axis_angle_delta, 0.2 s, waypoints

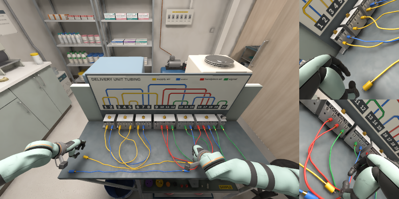R 329 -219 73, 0 0 -100, 98 -19 0, 6, tips 15 26 90, 15 53 91, 5 36 62. L 359 355 71, -1 0 -100, -97 24 1, 6, tips 14 -26 90, 15 -54 92, 5 -37 62. Base. Head 0 38. Camera 92 -2 642, 77 0 -64, 0 -100 0

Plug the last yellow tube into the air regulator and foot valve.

right position: -0.2 0.1 -1.4; rotation: -0.11 0.09 0.99 1.2; gripper: 0.7; thumb: 0.0 0.0 0.0; index: 0.0 0.0 0.0; middle: 0.0 0.0 -0.1
left position: 0.0 0.3 -1.4; rotation: -0.05 -0.13 -0.99 2.6; gripper: 0.6; thumb: 0.0 0.0 0.0; index: 0.0 -0.1 0.0; middle: 0.0 0.0 0.0
base: 0.0 0.1 0.0
head: 0.0 -0.1
